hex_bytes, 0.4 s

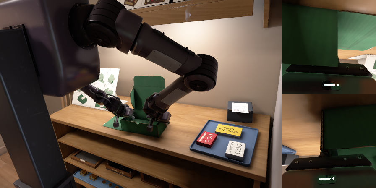R 65 539 941, 30 78 56, -88 0 47, 9. L -123 541 1055, 32 72 62, -89 0 46, 13. Base. Camera 1368, -4 35 94, 99 12 0

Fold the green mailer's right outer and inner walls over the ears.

8027E47F6800800800FFF7E380C712800800800E0D800802803
